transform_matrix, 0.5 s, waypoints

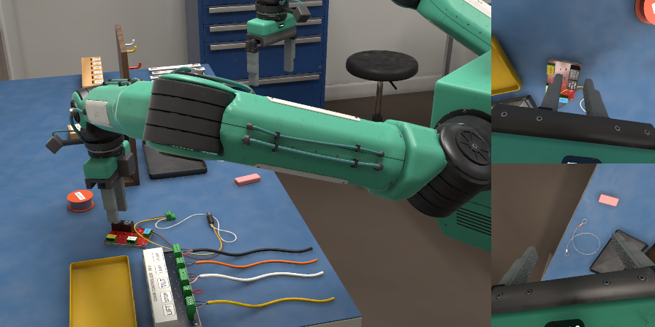R 577 34 219, 0 0 -100, 0 100 0, 110. L 612 453 52, -6 -3 -100, 50 -87 -1, 31. Camera -262 1085 668, 59 -67 -45, -76 -65 -1
right matrix: -1.000 -0.001 -0.002 0.577 -0.001 1.000 -0.002 0.034 0.002 -0.002 -1.000 0.219; gripper: 0.110
left matrix: 0.866 0.496 -0.062 0.612 0.496 -0.868 -0.026 0.453 -0.067 -0.008 -0.998 0.052; gripper: 0.031

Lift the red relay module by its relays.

right matrix: -1.000 -0.001 -0.001 0.577 -0.001 1.000 -0.001 0.034 0.001 -0.001 -1.000 0.219
left matrix: 0.861 0.504 -0.061 0.611 0.504 -0.864 -0.028 0.449 -0.067 -0.007 -0.998 0.023
